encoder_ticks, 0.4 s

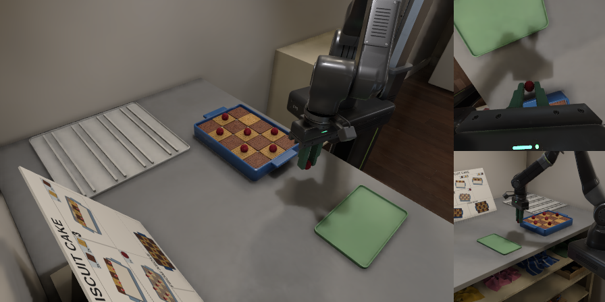R joints -43 36 96 1 48 -45, 431 260 941, 0 1 -100, 100 -4 0, 21. Torso joints 487. Base. Camera 885 628 1419, -40 -66 -64, -87 49 4
1559,2461,3140,2055,2590,1537,21,487,0,0,2048

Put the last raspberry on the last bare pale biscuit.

1698,2390,3261,2051,2544,1401,20,487,0,0,2048
